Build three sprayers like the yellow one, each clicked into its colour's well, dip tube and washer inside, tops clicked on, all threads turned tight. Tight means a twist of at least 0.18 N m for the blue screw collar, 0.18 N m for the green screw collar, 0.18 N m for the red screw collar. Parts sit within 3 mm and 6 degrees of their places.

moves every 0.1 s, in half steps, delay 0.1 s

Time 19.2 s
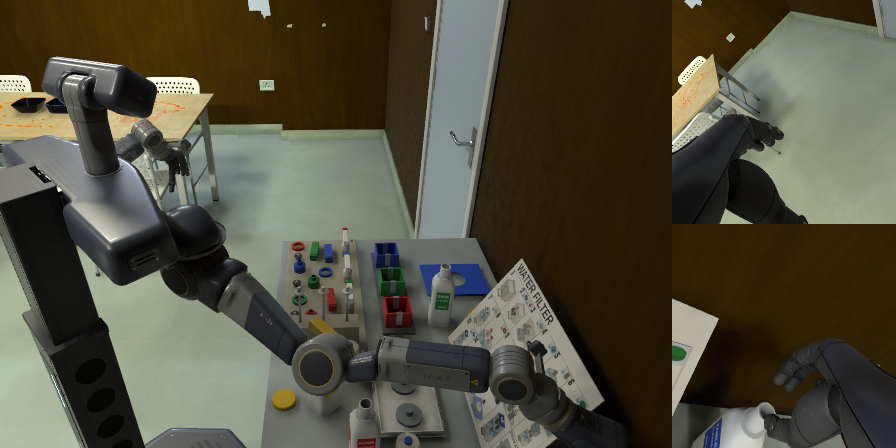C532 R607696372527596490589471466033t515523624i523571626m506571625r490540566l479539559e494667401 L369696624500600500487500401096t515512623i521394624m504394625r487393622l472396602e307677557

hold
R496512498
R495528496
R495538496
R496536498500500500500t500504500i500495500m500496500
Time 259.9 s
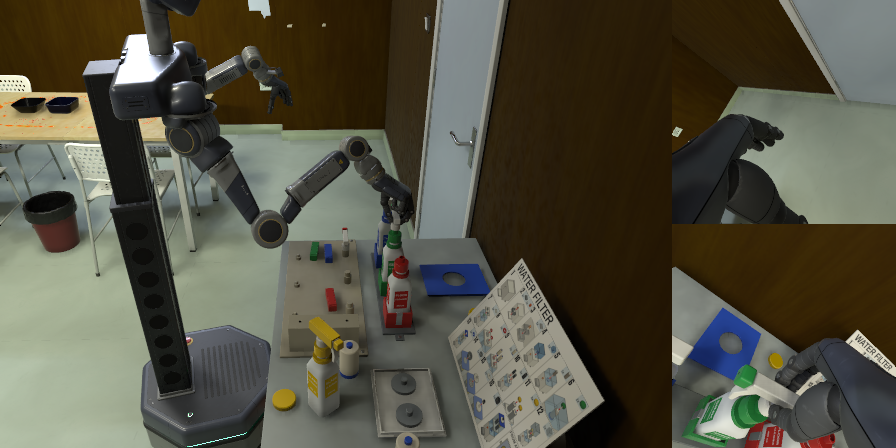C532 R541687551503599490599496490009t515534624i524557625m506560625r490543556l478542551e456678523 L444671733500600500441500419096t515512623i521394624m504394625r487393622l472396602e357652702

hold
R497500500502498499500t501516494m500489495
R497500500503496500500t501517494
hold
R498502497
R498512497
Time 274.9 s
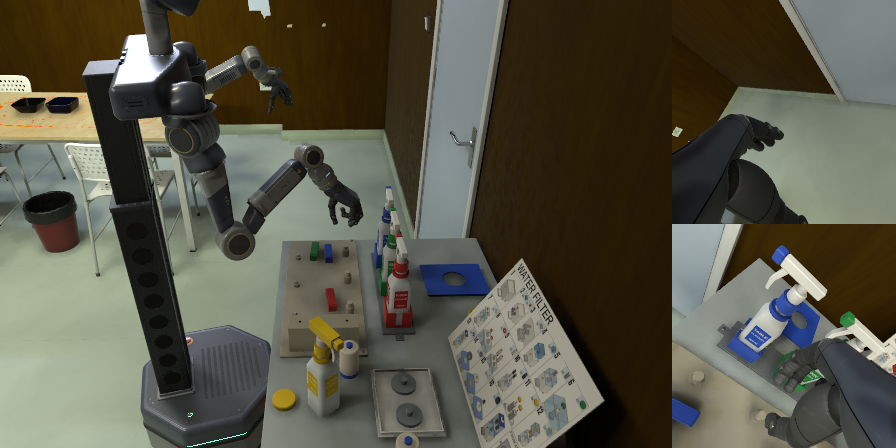C532 R503703573491600498599509504030t515525624i524569625m507569625r490540566l478539559e430692530 L444671733500600500441500419096t515512623i521394624m504394625r487393622l472396602e357652703

R462578553504498505500
R471588538
R482590523
R490582510
R496564501
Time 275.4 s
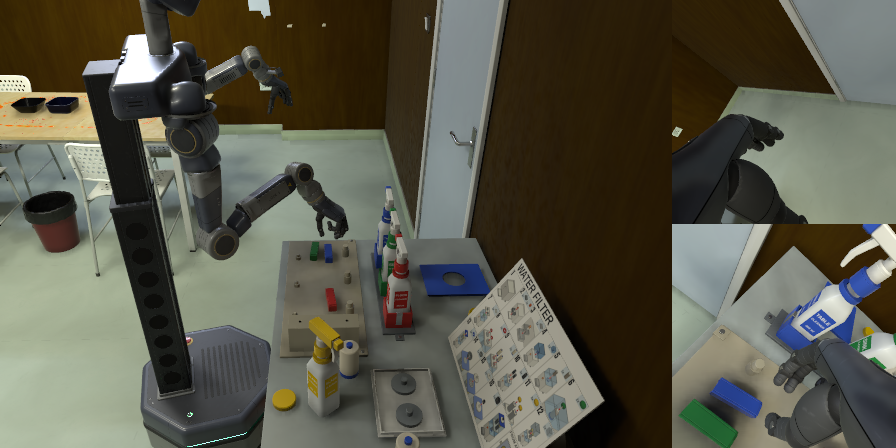C532 R493725586488599499599512506030t515525624i524569625m507569625r490540566l478539559e418694534 L444671733500600500441500419096t515512623i521394624m504394625r487393622l472396602e357652703

R499546498
R499526498
hold
hold
hold
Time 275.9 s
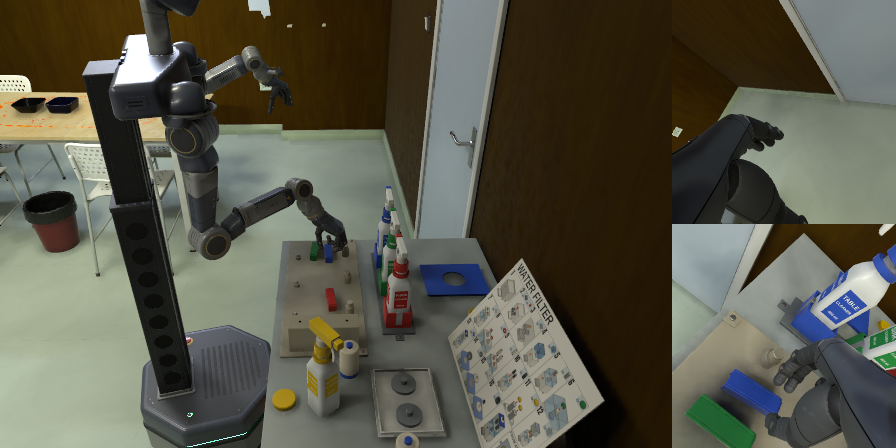C532 R493736587488599500599512506030t515525624i524569625m507569625r490540566l478539559e413694535 L444671733500600500441500419096t515512623i521394624m504394625r487393622l472396602e357652703

hold
hold
R499498496
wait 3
R499512498
R499524498
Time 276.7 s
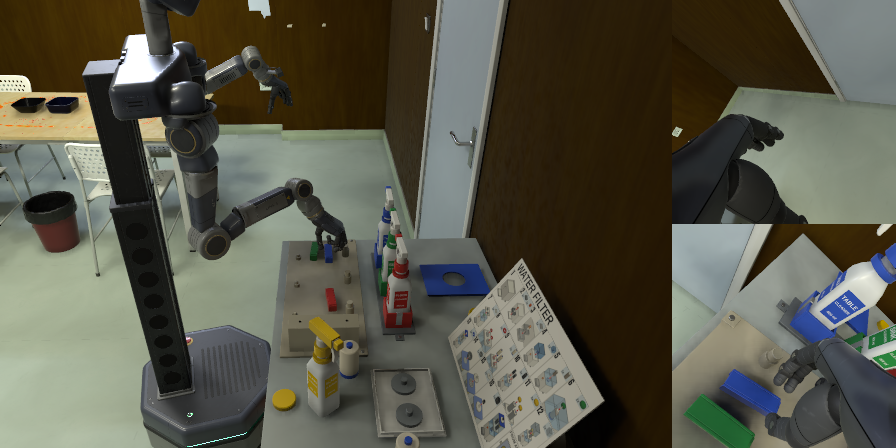C532 R493736587488599500599512506030t515525624i524569625m507569625r490540566l478539559e413694535 L444671733500600500441500419096t515512623i521394624m504394625r487393622l472396602e357652703

R499530498
R499532498t500505500i500496500m500496500
R499526498i500495500m500495500
R499518498t500505500i500495500m500495500
Rt500502500i500495500m500495500
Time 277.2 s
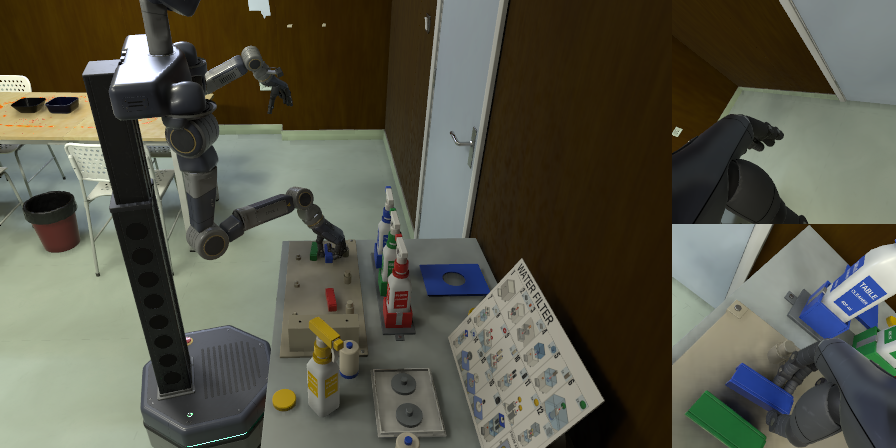C532 R493743587488599500599512506023t515528625i524566625m507566625r490540566l478539559e412694536 L444671733500600500441500419096t515512623i521394624m504394625r487393622l472396602e357652703

R498502497t501506498i499498499m500498499
Rt502518495i499493498m499493497r500500498l501500498
Rt503529489i498488496m499488494r500500497
R500500497t503530488i498486495m499486494l501500497
Rt503530488i498485495m499485494r500500497
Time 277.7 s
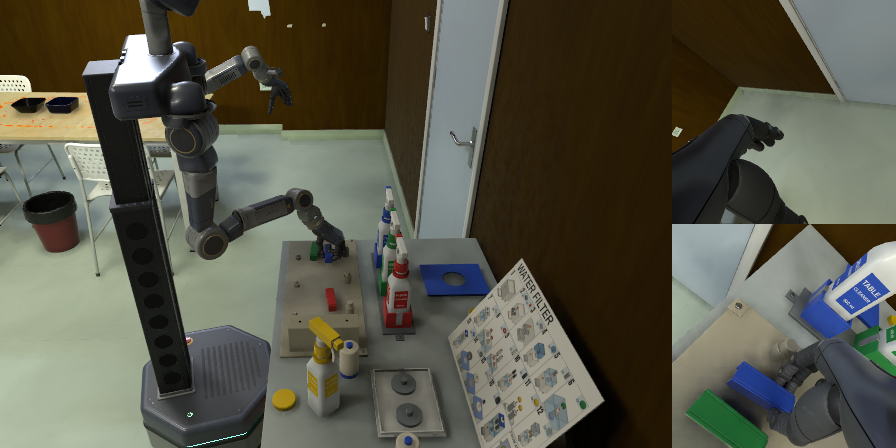C532 R493744587488599500599512506019t515531624i524564625m506564625r490540564l479539558e411694536 L444671733500600500441500419096t515512623i521394624m504394625r487393622l472396602e357652703

Rt503529488r500500497l501500498
Rl500500498
R499498498r500500497l500500498
R499482498
R499458498r500501497l500501498
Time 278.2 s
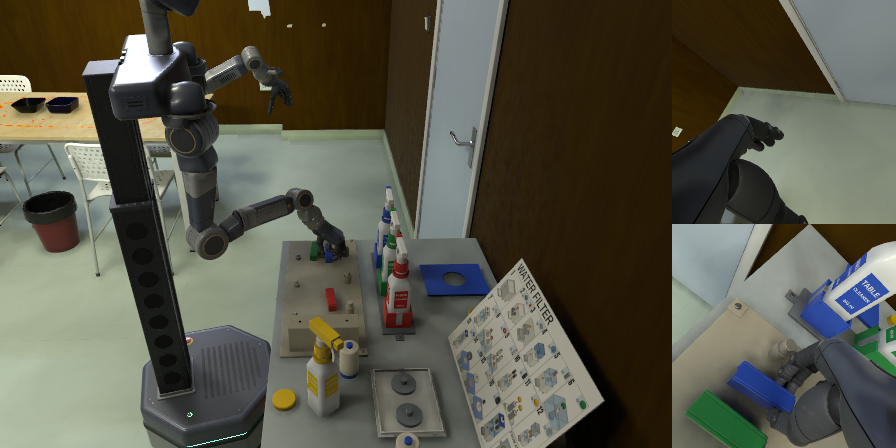C532 R493744587488599500599512506018t515531624i524564625m506564625r490540560l479539554e411694536 L444671733500600500441500419096t515512623i521394624m504394625r487393622l472396602e357652703

R499430498
R499408498
R500394497500500500500r500501498l500501498e551496485
R504390495
R515394494500502500500
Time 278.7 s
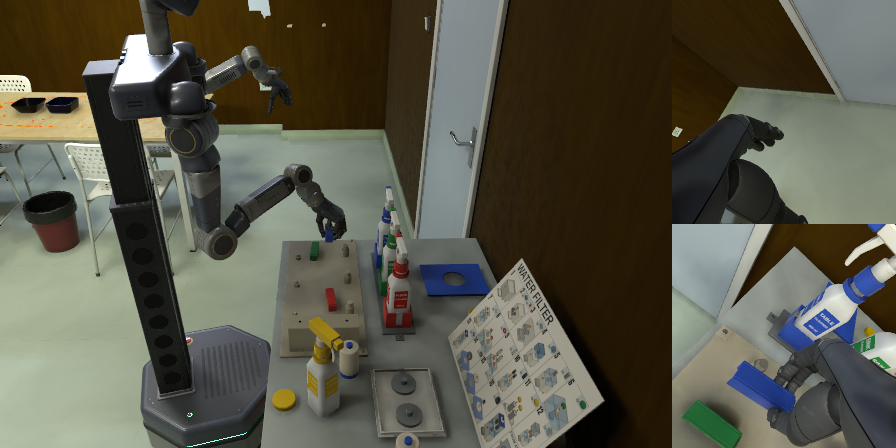C532 R494721587489599500599511506018t515531624i524564625m506564625r490541557l478541552e418694534 L444671733500600500441500419096t515512623i521394624m504394625r487393622l472396602e357652703

R528396494t502528488r500502499
R546404492
R562412490
R576424489502500499500
R585434485e589448497
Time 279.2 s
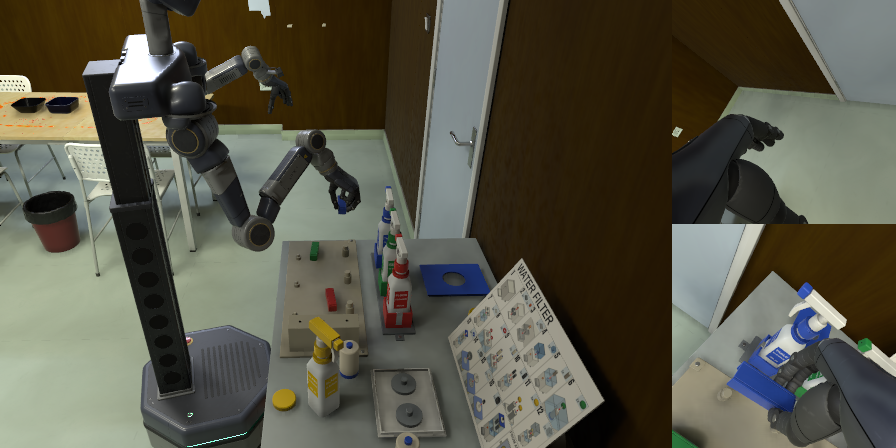C532 R506695585489599500599511505018t515531624i524564625m505564625r490543556l478541551e444687532 L444671733500600500441500419096t515512623i521394624m504394625r487393622l472396602e357652703

R590440484
R590442484502502499500
R585446485
R578452485
R563470489
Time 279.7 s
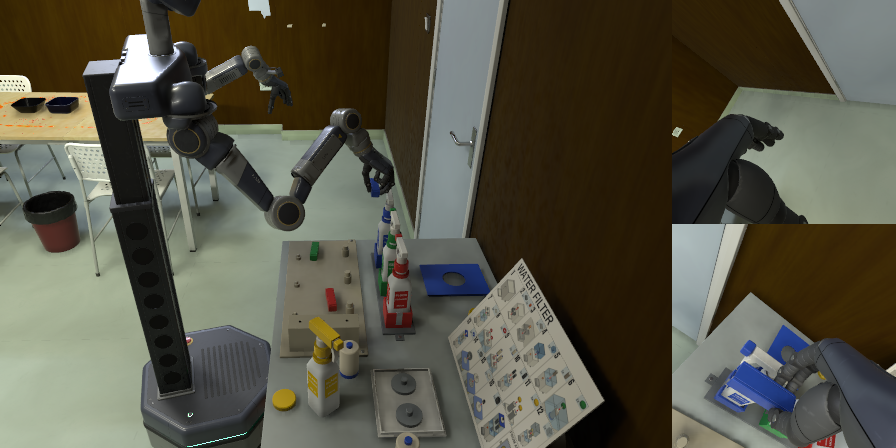C532 R530679582489599501599511504018t515531624i524564625m505564625r490543556l478541551e465672533 L444671733500600500441500419096t515512623i521394624m504394625r487393622l472396602e357652703

R549490492500502497500
R529512492
R511526495
R502522496
hold
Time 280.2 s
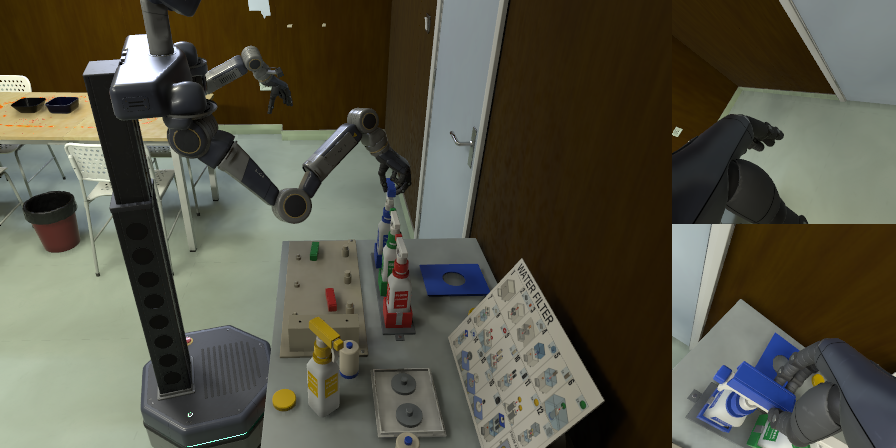C532 R540680581490599501599510504018t515531624i524564625m505564625r490543556l478541551e469667534 L444671733500600500441500419096t515512623i521394624m504394625r487393622l472396602e357652703

hold
hold
R496502498501502494500
R496506498501502492500
R496504498501502494500
R498502497
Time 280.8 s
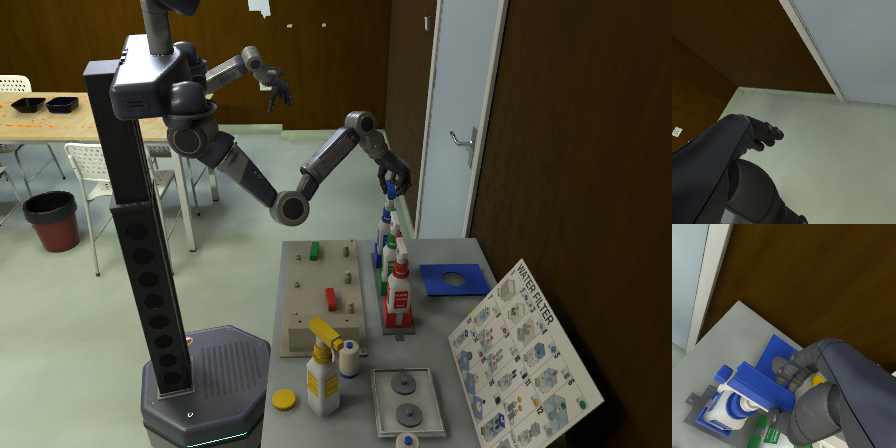C532 R540681581493600501600507503018t515531624i524564625m505564625r490543556l478541551e467670534 L444671733500600500441500419096t515512623i521394624m504394625r487393622l472396602e357652703

R498512497
R498522497
R499516498
hold
hold
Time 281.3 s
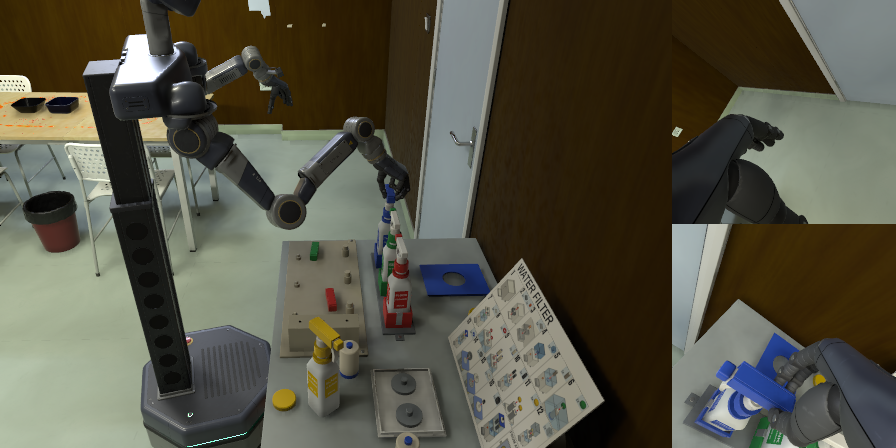C532 R540685581494600502600506502018t515531624i524564625m505564625r490543556l478541551e466671534 L444671733500600500441500419096t515512623i521394624m504394625r487393622l472396602e357652703

R498498497
R498500497t502528489i498484494m500485493
R498508497
R498514497t501521493i498488496m500488495
Rt500508498i499496499m500496499
Rt500499500i500501500m499501500
Rt500499500i500503500m499502500
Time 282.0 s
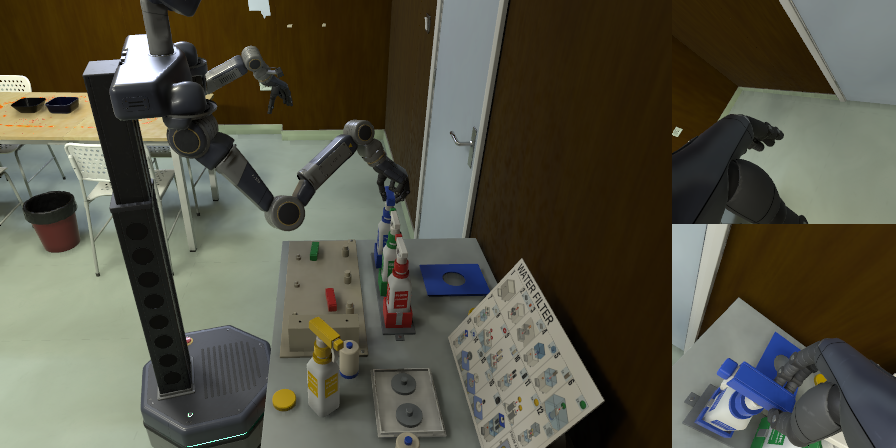C532 R539687581494600502600506502019t514530624i523564625m506564625r490543556l478541551e465672534 L444671733500600500441500419096t515512623i521394624m504394625r487393622l472396602e357652703

Rt500498500i500503500m499503500
Rt500497500i500504500m500504500
hold
Rt500497500i500501500m500501500r500499502l500499502
R499500498499500498500m501500500r500498506l501498505
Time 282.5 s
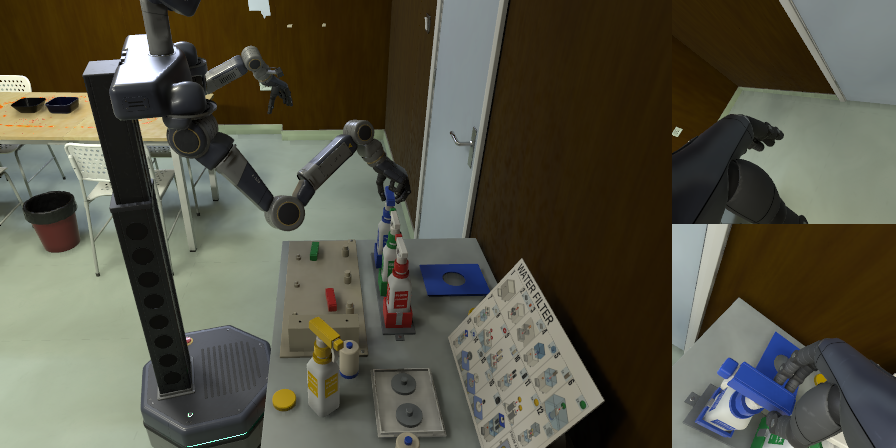C532 R539687581494600502600506502028t514526624i524569625m505569626r490543556l478541551e465672534 L444671733500600500441500419096t515512623i521394624m504394625r487393622l472396602e357652703

R497500507498500497500r500499505l500499504e503496498
R497500517499500491500t501504500i500496500m501495500r500499508l501499507
R499500516499502491500
R498502511498500494500t501504500i500495500m500494500
R498500504500500497500t500504500i500495500m500494499l500500501
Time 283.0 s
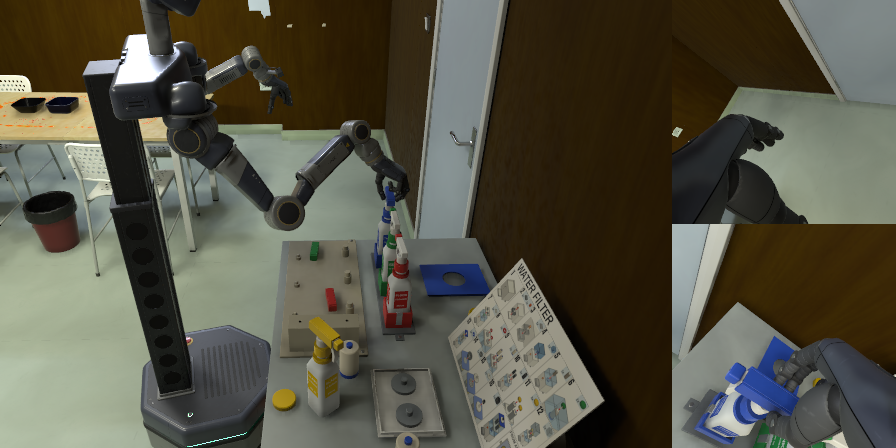C532 R539687584499600500600501502023t515528624i524566625m507566626r490541565l479539559e465673534 L444671733500600500441500419096t515512623i521394624m504394625r487393622l472396602e357652702

Rt500499500i500498500m500499499
Rt501511497i499496498m500494497r500500499l500500499
Rt503522492i498491496m499489495r500500497l500500497
R497498500t504531488i498486495m499485494l501500497
R497500500t504529489m499485494r500500497
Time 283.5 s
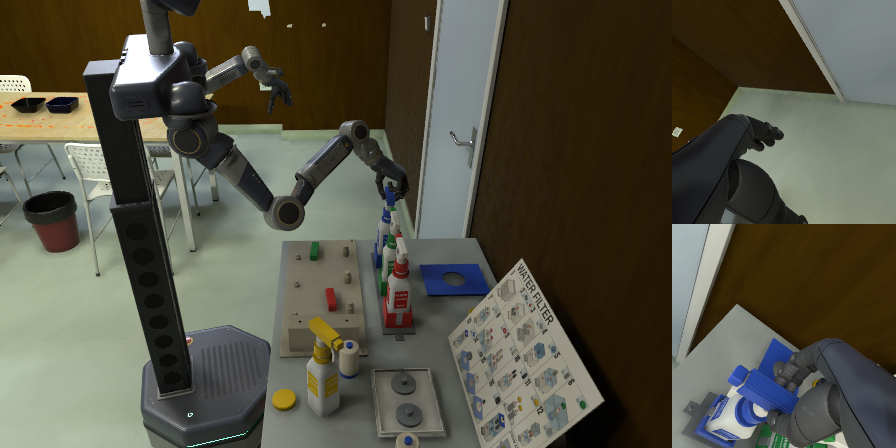C532 R540687584500600500600500502019t515529624i523564625m507564625r490541565l479539559e464673534 L444671733500600500441500419096t515512623i521394624m504394625r487393622l472396602e357652702

R497508500r499500497l501501497
R496518498
R495524496r500500497l500500498
R495532496r500501497l500500498
R496532498
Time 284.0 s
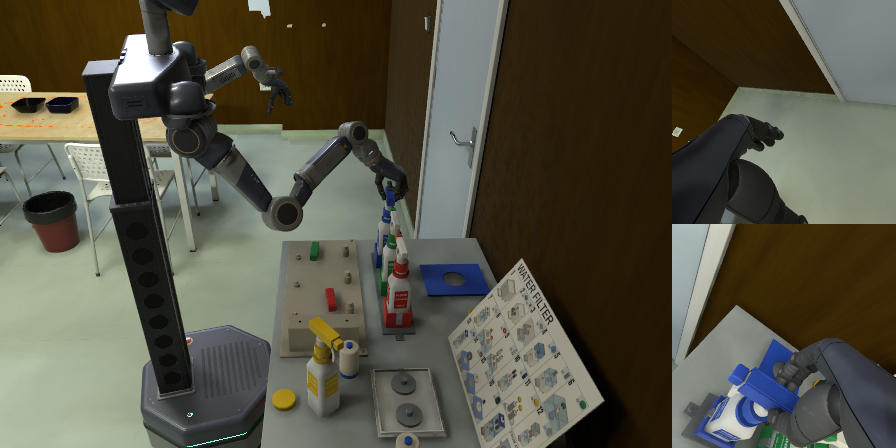C532 R539688584501600500600499502018t515531624i523564625m507563625r490541560l479540555e463674534 L443671733500600500441500419096t515512623i521394624m504394625r487393622l472396602e357652702

R496528498t503521493i499490497m499489496r500500498
R497520500t501507498i500496499m500496499r500499501
R497510500t500499500i500501500m500501500l500500501
R497500500t500498500i500502500m500502500
R499492498t500497500i500503500m500503500
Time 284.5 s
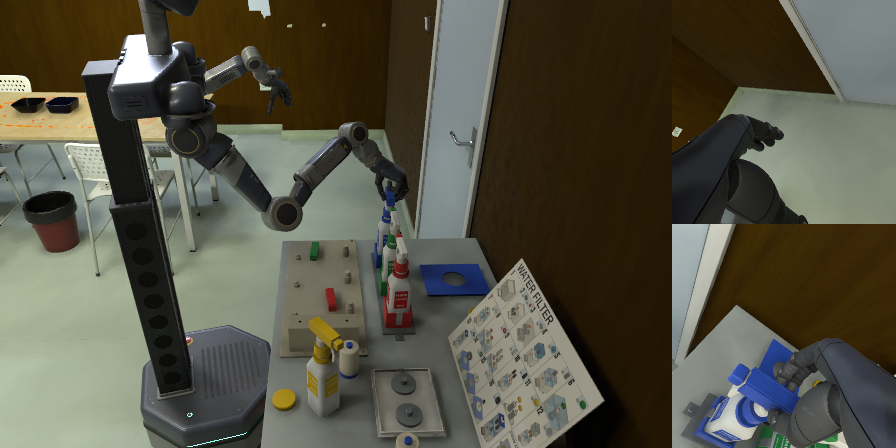C532 R539688584501600500600499502020t514529624i524564625m507564625r490540559l479540553e464674534 L444671733500600500441500419096t515512623i521394624m504394625r487393622l472396602e357652703

R498488497i500503500m500503500
hold
Rt500499500i500501500m500502500r500500501l501500501
Rt501498500r500500502l501499502
Rm500501500l501499503
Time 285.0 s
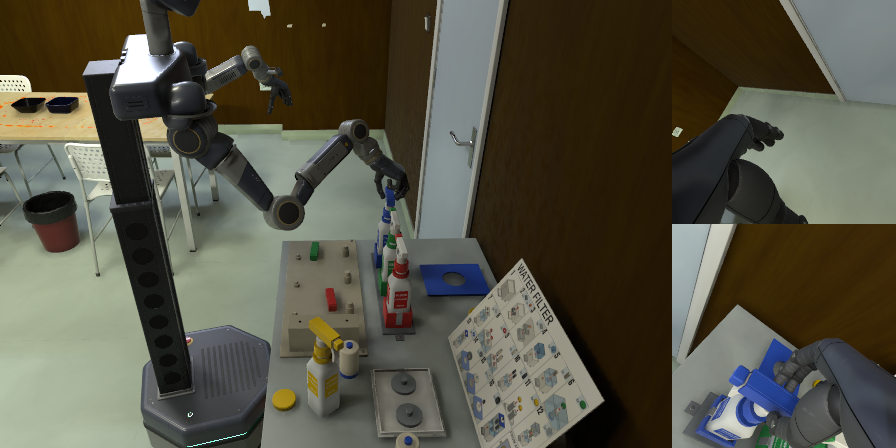C532 R539687585500600500600500502027t514526624i524568625m507568625r490540560l478540554e464673534 L443671733500600500441500419096t515512623i521394624m504394625r487393622l472396602e357652703

Rt500499501i500501501r500500502
Rt500499501r500500502l500500502
R499500496r500500502l500500502
Rr500500502
Rr500500502l500500502
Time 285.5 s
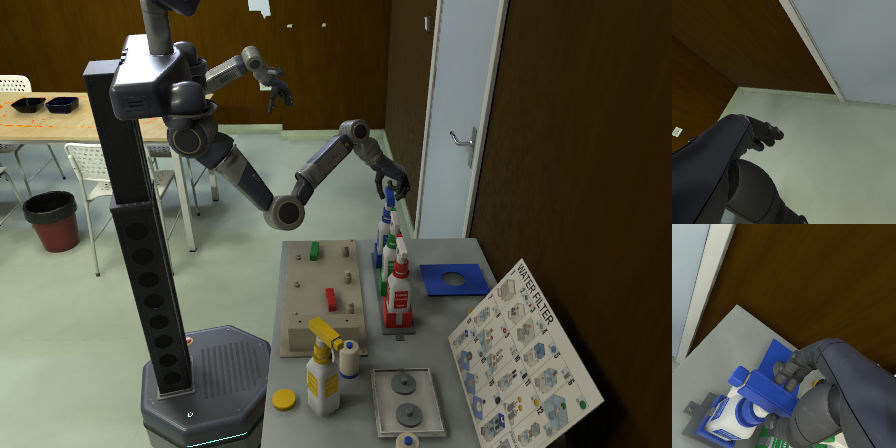C532 R540687584500600500600500502030t515524625i524569626m507569625r490540564l479539558e464673534 L444671733500600500441500419096t515512623i521394624m504394625r487393622l472396602e357652703

Rr500500502
hold
R497506500494500499500t500499500i500501500m500501500
R498516501483502500500
R500522503477502499500t500506500i500493500m500495500
R500518503482502498500t500506500i500493500m500495500
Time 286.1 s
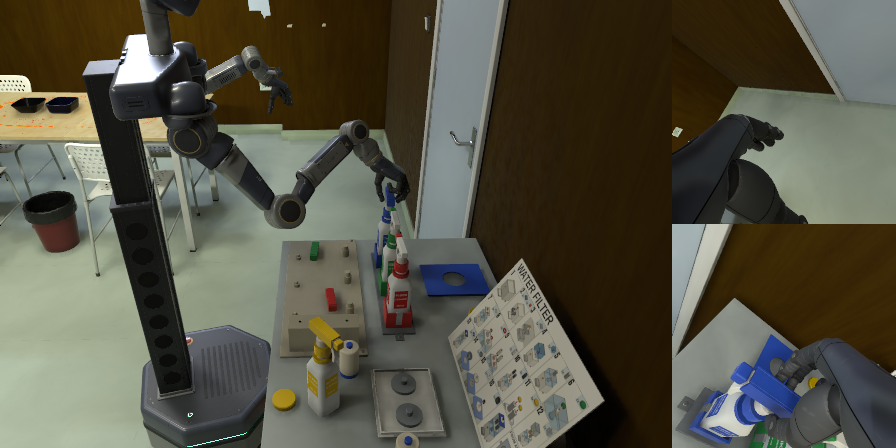C532 R540690584500600492600500501031t515524625i524570626m507570625r490540566l479539560e465672535 L444671733500600500441500419096t515512623i521394624m504394625r487393622l472396602e357652702

R498512501487502499500t500506500i500493500m500495500
Ri500493499m500495500
R498502497t500500499m500495500
Rt501504499i500497499m500499499
Rt501513496i499496498m499498498r500500499l500501498
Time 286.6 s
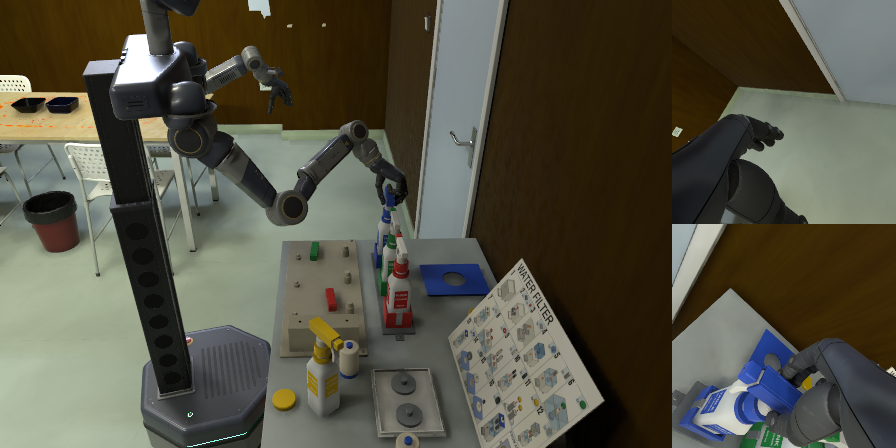C532 R540692585500599484600500500020t515527625i524561626m507562626r490540566l479539560e466671537 L444671733500600500441500419096t515512623i521394624m504394625r487393622l472396602e357652702

Rt502520494i498493497m499495497r500500497l501500497
Rt502520494i498490497m499492497l501501497
Rr500500497l501501497
Rr500500497
Rl500500498
Rr500500497l500500498
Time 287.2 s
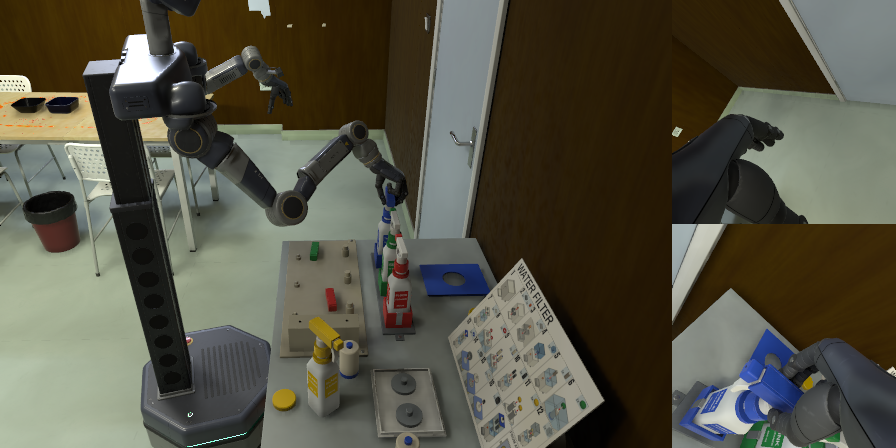C532 R540692585500599484600500500017t514530624i524561626m506563625r490540562l479540555e466672537 L444671733500600500441500419096t515512623i521394624m504394625r487393622l472396602e357652702

R498496497
R499492498r500501497l500501498
R499490498
R499490498
R499490498r499501499l500501498
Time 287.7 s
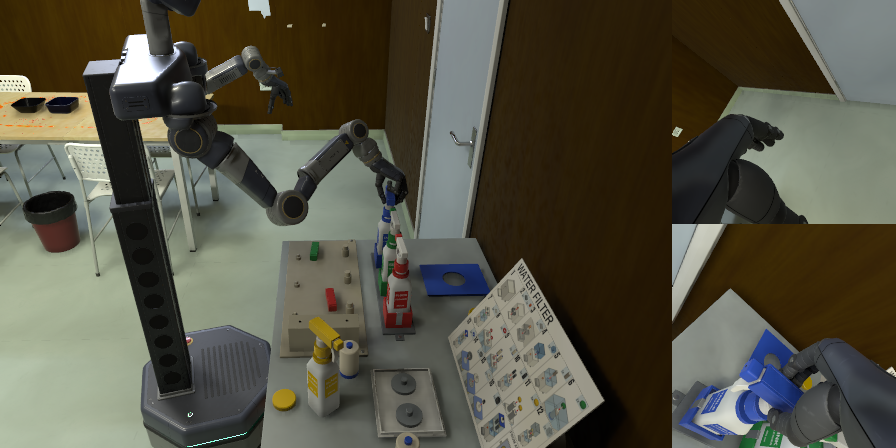C532 R540691585500599484600500500017t515530624i524561626m506563625r491541558l479541552e466671537 L444671733500600500441500419096t515512623i521394624m504394625r487393622l472396602e357652702

hold
R498496497
Rr500501499
hold
hold
R499496498503498500500
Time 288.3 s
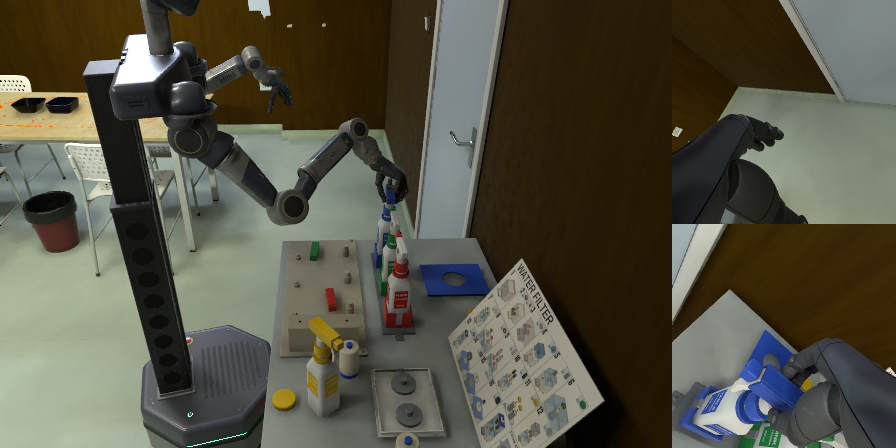C532 R540690585500599484600500500017t514530624i524561626m506563625r490542556l478542551e466671537 L444671733500600500441500419096t515512623i521394624m504394625r487393622l472396602e357652703

R499496498503496500500
R498508497
R498520497
R496526498
R495528496
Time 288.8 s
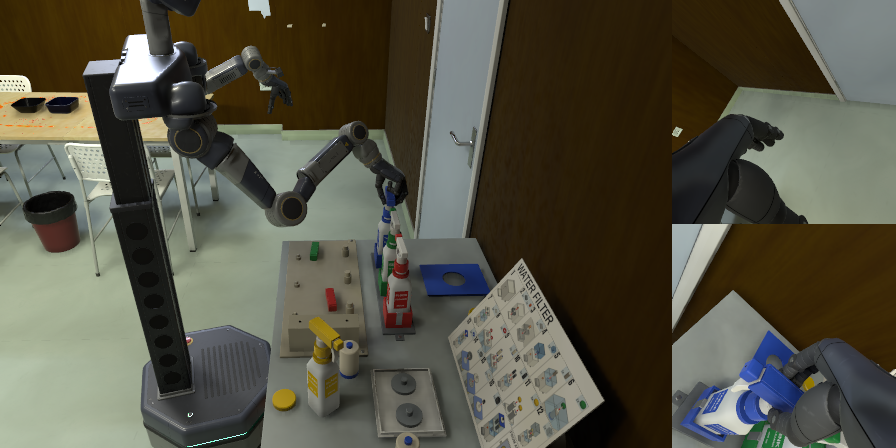C532 R540692585501599485600499502017t514531624i524561626m506563625r490542556l478542551e465672537 L444671733500600500441500419096t515512623i521394624m504394625r487393622l472396602e357652703

R493538497
R496544495
R496544495t504516496r500501500
R498540494501500504500t503513497i499493498m501495499
R498518494t501505499i499498500m500497500r499500500e500502493
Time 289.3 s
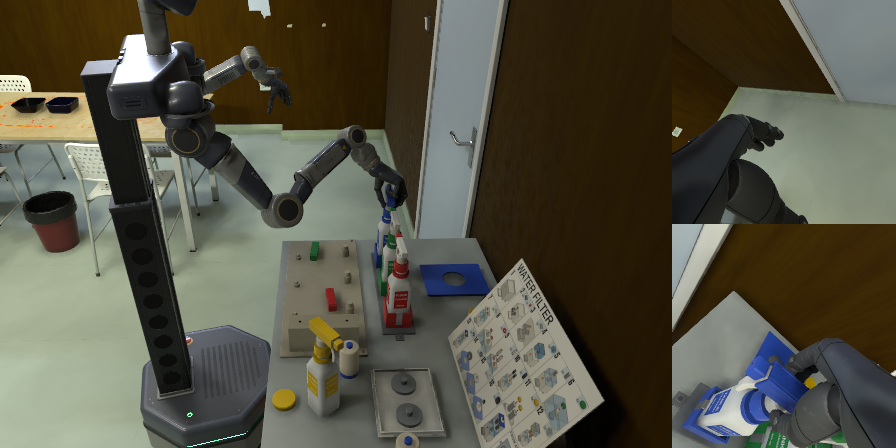C532 R539694585502599486600498502017t512530624i524561625m505563624r490543556l478542550e464673537 L443671733500600500441500419096t515512623i521394624m504394625r487393622l472396602e357652703

R496504495t501501499i500502500m500501500r500499500
R499490496t501499499i500503500m499501499
R499478496t501498500i500504500m500503500
R499480496t500498500i500505500m500504500
Rm500503500
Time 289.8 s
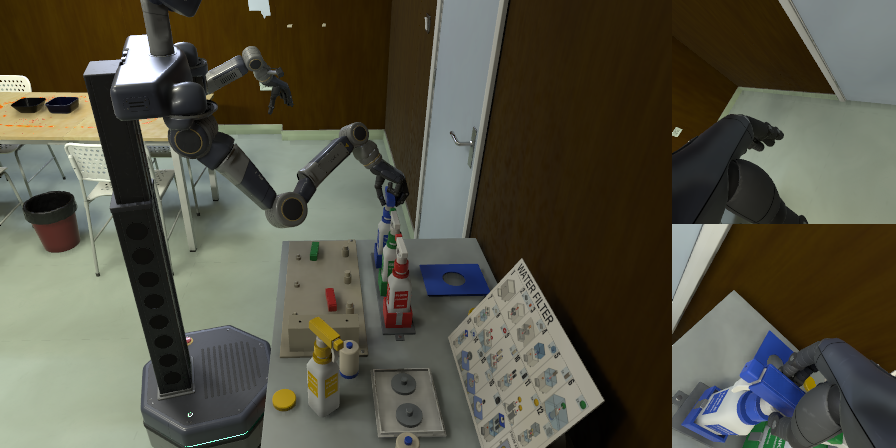C532 R540692585501599486600500502024t512526624i524565626m505566625r490542556l478542550e465672536 L444671733500600500441500419096t515512623i521394624m504394625r487393622l472396602e357652703

Rm500501500
R499498498t501500500i500503500r500500503l500500502
R499496498t502499501m501501501r500499504l500499503
R499478498r500498507l501498506
R498458497i499500500l500499503
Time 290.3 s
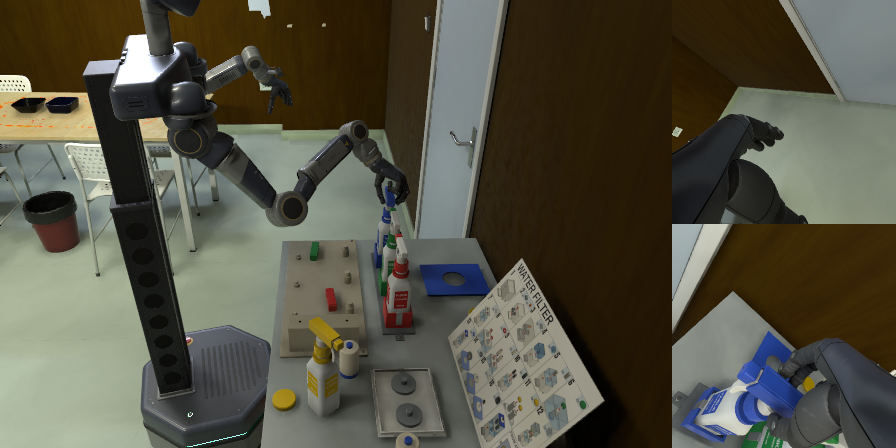C532 R540691585500599486600500502029t513525624i524570626m506568625r490541559l478541553e466672536 L444671733500600500441500419096t515512623i521394624m504394625r487393622l472396602e357652703

R498448497t501499500r500499504l501498503
R494448499l501499503
R487454499503502500500r500500502
R474464502l500500502
R454490504504502499500r500500502
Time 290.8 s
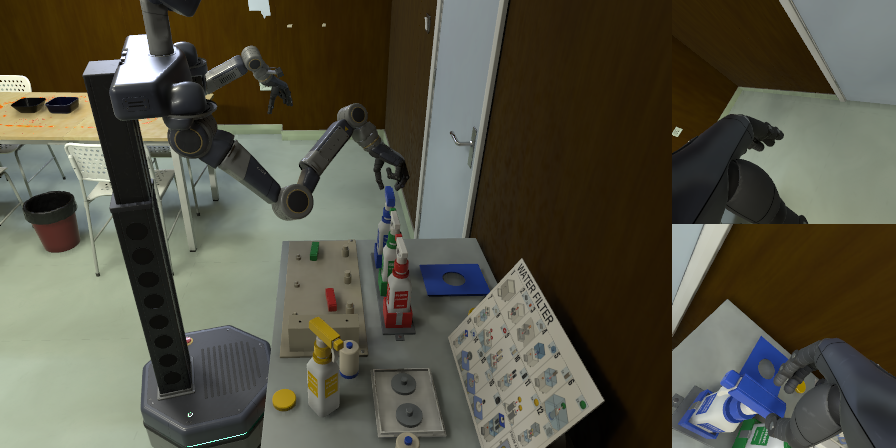C532 R538678585500599487600500501030t514524624i523569626m506569625r490540565l479539558e470667538 L444671733500600500441500419096t515512623i521394624m504394625r487393622l472396602e357652703

R433516506506502501500l500500501
R419536507506504501500e457544489
R411544510506504501500e447548489
R408546512506504501500e439550495
R405546512506504501500e435548495
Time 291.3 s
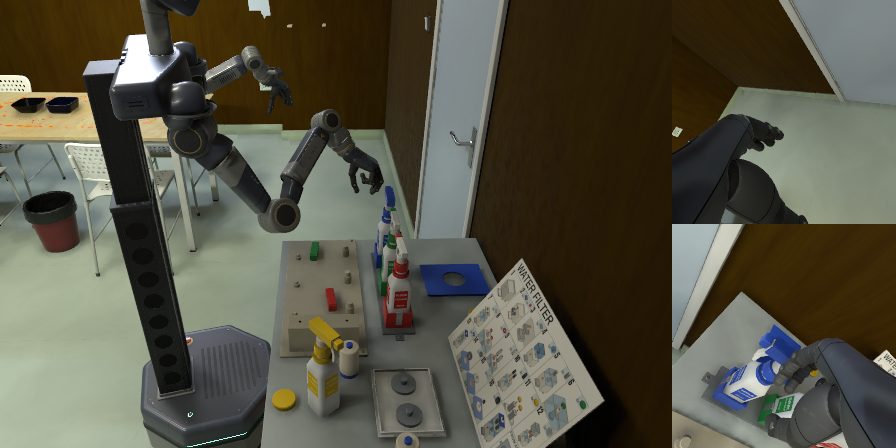C532 R518685588500600492600500498030t514524624i523569626m506569625r490540566l479539559e461676536 L444671733500600500441500419096t515512623i521394624m504394625r487393622l472396602e357652703

R405546512506502501500e432546495
R408548512506502501500e426542497
R412552512506504501500e418540495
R415560509506504501500e405536495
R429572507506502501500e393532496
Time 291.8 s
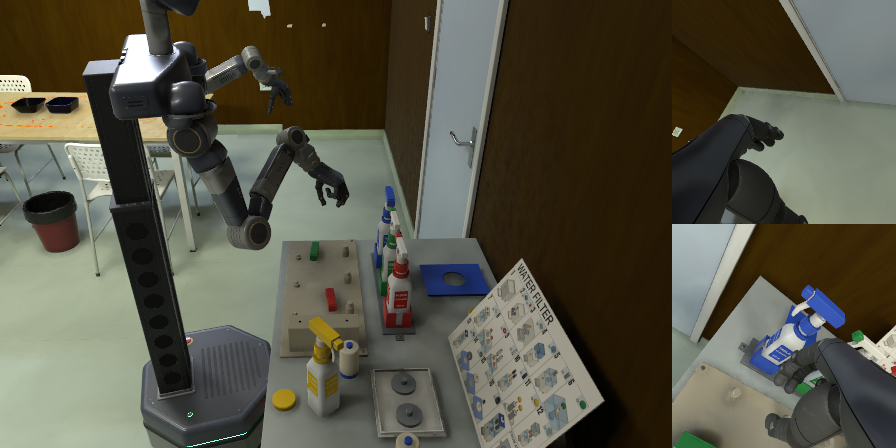C532 R493699592500600497600500495030t514524624i523569626m506569625r490540566l479539559e440689535 L444671733500600500441500419096t515512623i521394624m504394625r487393622l472396602e357652703

R443582507504502499500e383526498
R459594505
R474598502
R487592499
R496582498
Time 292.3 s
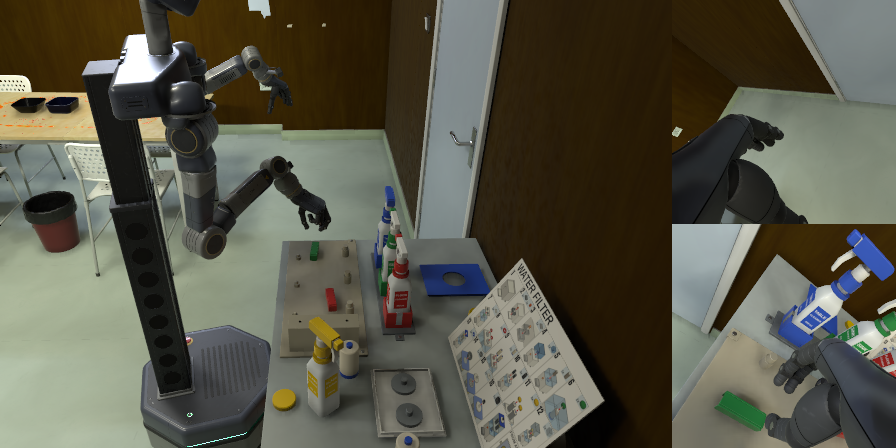C532 R481723594500600500600500494030t514524624i523569626m506569625r490540566l479539559e410694535 L444671733500600500441500419096t515512623i521394624m504394625r487393622l472396602e357652703

R500564497
R500544497
R500522497
R498506497
R498500497
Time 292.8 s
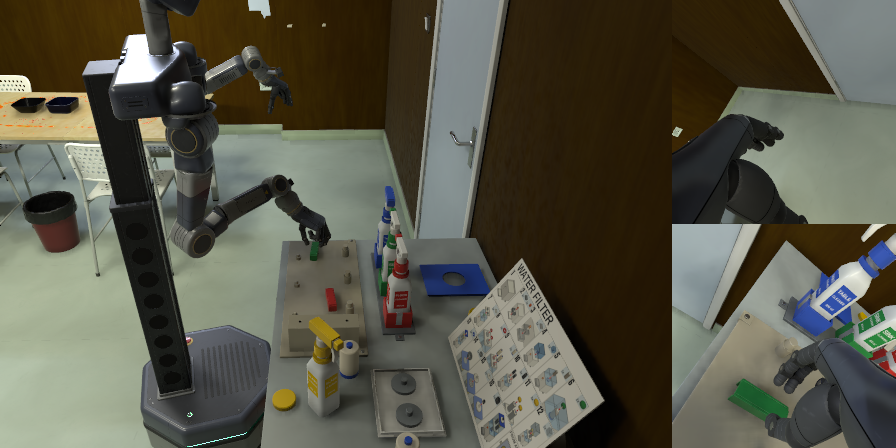C532 R481736594500600500600500494030t514524624i523569626m506569625r490540566l479539559e402694537 L444671733500600500441500419096t515512623i521394624m504394625r487393622l472396602e357652703

hold
R499502498
R499512498
R499522498
R499528498
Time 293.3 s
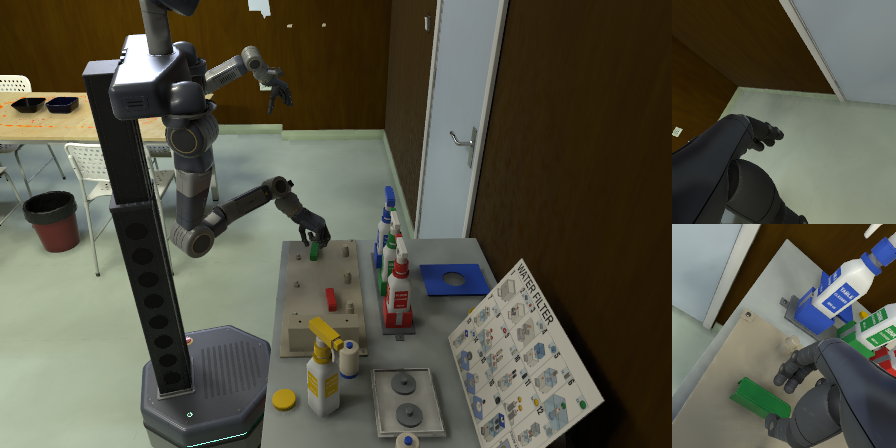C532 R481738594500600500600500494030t514524624i523569626m506569625r490540566l479539559e401694537 L444671733500600500441500419096t515512623i521394624m504394625r487393622l472396602e357652703

R499530498t501504500i500495500m500496500
R499526498t501505500i500494500m500495500
R499518498i500494500m500495500
R498508497t500504500i500494500m500495500
Rt500505499i500497499m500497499r500500499
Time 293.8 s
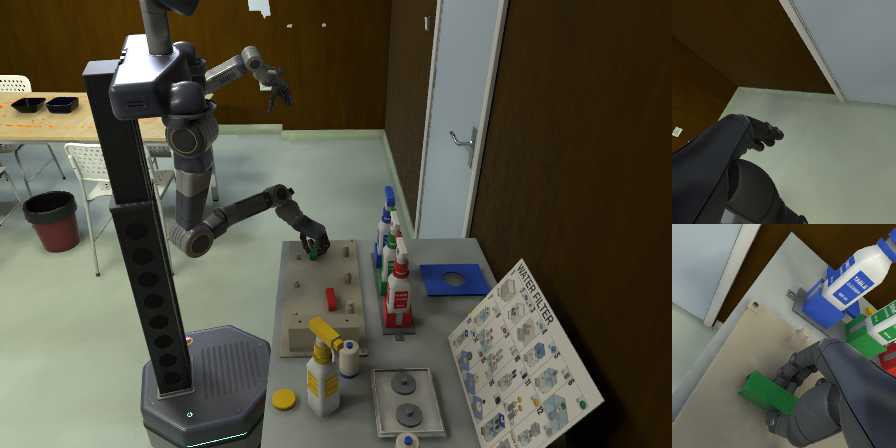C532 R481744594500600500600500494022t515527624i524564626m506564626r490540566l479539559e401694537 L444671733500600500441500419096t515512623i521394624m504394625r487393622l472396602e357652703

Rt501517495i499492497m500493497r500500497l500500498
Rt503528489i498487495m499488494
Rt503530488i498485495m499487494r500500497l501500497
Rt503530488i498484494m499485493r500500497
Rr500500497l501501497
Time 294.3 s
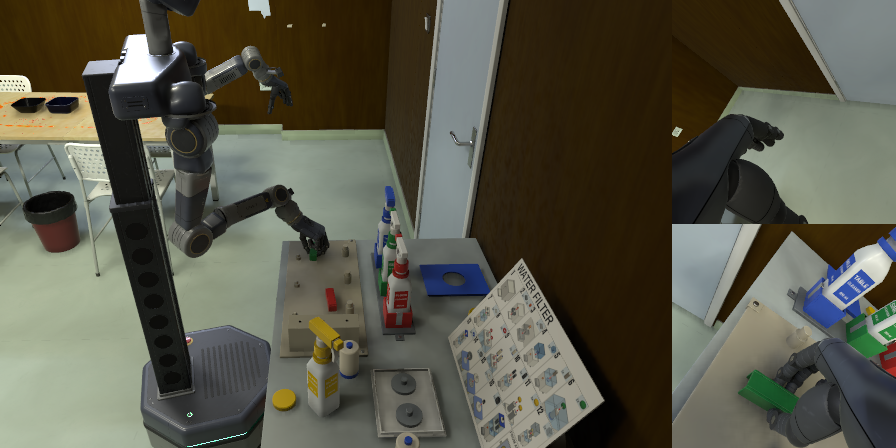C532 R481744594500600500600500494018t515530624i524563625m506563625r490540563l479539557e400694537 L444671733500600500441500419096t515512623i521394624m504394625r487393622l472396602e357652703

Ri497484494r500500497
R500496497r500500497l500500498
R500482497r500500497l500500498
R499460498500498500500
R499434498
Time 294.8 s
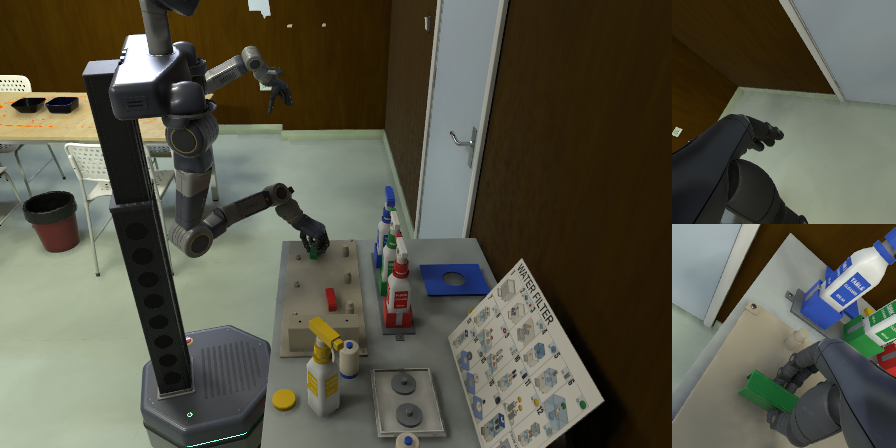C532 R481742594500600500600500494018t515530624i524563625m506563625r491540559l479540553e400694537 L444671733500600500441500419096t515512623i521394624m504394625r487393622l472396602e357652703

R500414497500498500500r499501499l500501499
R505402494501496502500
R513400488
R527404476500496500500r500501499l500501499
R541412465
